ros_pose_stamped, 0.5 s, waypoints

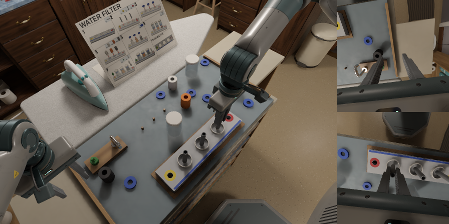R 460 -93 112, 0 0 -100, 0 100 0, 14. L 600 376 176, 0 0 -100, 0 100 0, 58. Base. Camera 304 285 738, 41 -37 -83, -70 -71 -3
right_pose: {position: {x: 0.4604, y: -0.0928, z: 0.1125}, orientation: {x: 0.001, y: -1.000, z: 0.002, w: 0.001}}
right_gripper: {position: 0.0145}
left_pose: {position: {x: 0.6004, y: 0.3765, z: 0.1765}, orientation: {x: 0.000, y: -1.000, z: -0.001, w: 0.000}}
left_gripper: {position: 0.0583}
base: {forward: 0.0000, left: 0.0000, turn_left: 0.000}

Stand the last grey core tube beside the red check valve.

right_pose: {position: {x: 0.4605, y: -0.0924, z: 0.1014}, orientation: {x: 0.001, y: -1.000, z: 0.001, w: 0.000}}
right_gripper: {position: 0.0095}
base: {forward: 0.0001, left: -0.0001, turn_left: 0.000}
